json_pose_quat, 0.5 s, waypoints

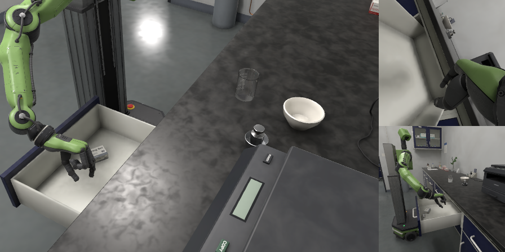R 346 -670 166, 46 -27 -84, 79 55 26, 16, tips 15 25 125, 15 68 126, 6 43 75, -10 40 66. Camera 867 -1163 981, -29 69 -67, 90 44 7
{"arm": {"position": [0.346, -0.670, 0.166], "rotation": [0.279, 0.473, 0.836, -0.004], "gripper": 0.016, "thumb": [0.015, 0.025, 0.125], "index": [0.015, 0.068, 0.126], "middle": [0.006, 0.043, 0.075], "ring": [-0.010, 0.040, 0.066]}}

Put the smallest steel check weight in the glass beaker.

{"arm": {"position": [0.321, -0.714, 0.059], "rotation": [0.281, 0.636, 0.697, -0.175], "gripper": 0.017, "thumb": [0.015, 0.024, 0.125], "index": [0.015, 0.069, 0.126], "middle": [0.006, 0.043, 0.074]}}
